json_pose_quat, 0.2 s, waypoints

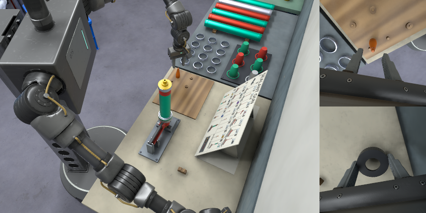R 613 -523 27, 2 -1 -100, 79 -61 2, 65. L 512 307 99, 0 0 -100, -94 -34 0, 44. Base. Camera 472 -694 1109, -4 58 -82, 100 4 -2
{"right": {"position": [0.613, -0.523, 0.027], "rotation": [0.009, 0.898, 0.439, 0.008], "gripper": 0.065}, "left": {"position": [0.512, 0.307, 0.099], "rotation": [0.001, 0.817, -0.576, -0.001], "gripper": 0.044}, "base": [0.000, 0.000, 0.000]}

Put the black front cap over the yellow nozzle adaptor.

{"right": {"position": [0.612, -0.514, 0.054], "rotation": [0.084, 0.831, 0.547, 0.051], "gripper": 0.057}, "left": {"position": [0.512, 0.308, 0.100]}}
